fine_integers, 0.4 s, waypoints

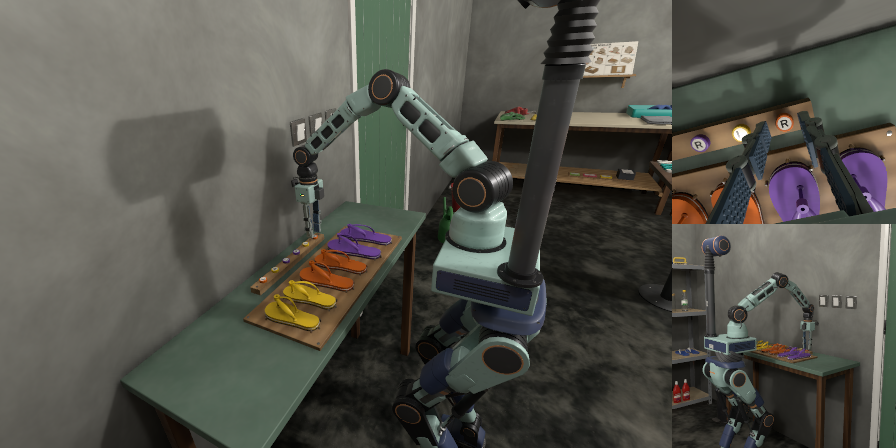R 592 -83 46, -1 0 -100, 0 -100 0, 38. Base. Camera -40 858 612, 44 -78 -44, -88 -47 -6
59182,-8307,4552,-31385,29,164,3842,0,0,0

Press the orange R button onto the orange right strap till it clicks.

59150,-8326,4180,-31382,17,95,3844,-3,4,0
